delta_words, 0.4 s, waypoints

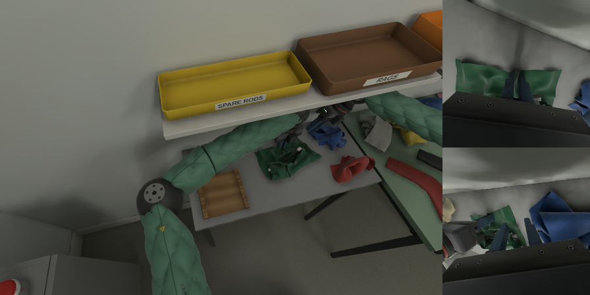R 353 683 509, -44 90 -5, 83 42 36, 34. L 231 735 463, -1 100 0, 94 1 34, 9. Base. Camera 748, -2 85 52, 100 3 0

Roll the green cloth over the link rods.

R right 0 L down 2 near 1 tipaway 0 open 14 B500500500
